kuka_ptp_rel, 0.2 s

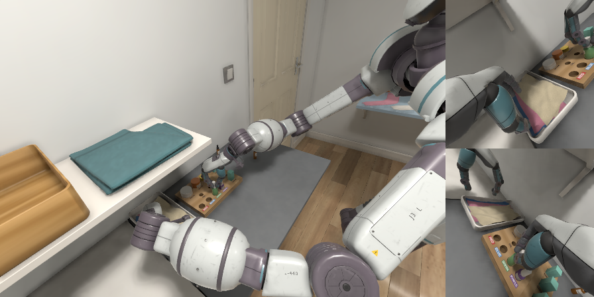R joints 67 12 -59 95 12 -81 51, 755 123 97, 8 -1 -100, 98 15 8, 3, tips 22 44 153, 30 65 153, 5 71 155. L joints 66 39 -29 64 82 -59 -48, 885 377 95, 15 -14 -98, -71 67 -20, 74, tips 21 -10 153, 30 -105 155, 5 -105 154. Torso joints 483. Base. Camera 474 752 755, 27 -78 -57, -96 -27 -9

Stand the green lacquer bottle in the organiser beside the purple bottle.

R: PTP_REL {A1 -0.14, A2 -0.01, A3 -0.05, A4 -0.14, A5 -0.13, A6 0.21, A7 0.03}
R: GRIP(0.0)
L: GRIP(74.7)
